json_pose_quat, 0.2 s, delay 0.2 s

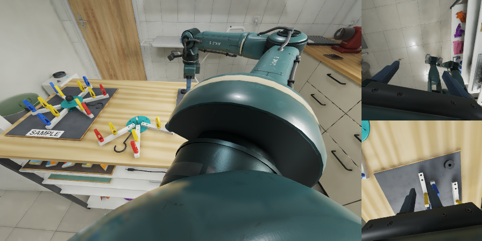R 279 -616 108, 1 0 -100, 35 -94 0, 31. L 292 319 165, 0 0 -100, 0 -100 0, 110. Base. Head -65 45. Camera 64 -74 458, 30 -64 -70, -90 -43 0
{"right": {"position": [0.279, -0.616, 0.108], "rotation": [0.001, 0.984, 0.180, 0.005], "gripper": 0.031}, "left": {"position": [0.292, 0.319, 0.165], "rotation": [0.001, 1.000, 0.000, 0.001], "gripper": 0.110}, "base": [0.000, 0.000, 0.000], "head": [-1.128, 0.781]}

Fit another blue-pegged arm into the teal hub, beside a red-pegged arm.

{"right": {"position": [0.280, -0.617, 0.062], "rotation": [0.001, 0.983, 0.184, 0.005]}, "left": {"position": [0.292, 0.320, 0.165]}}
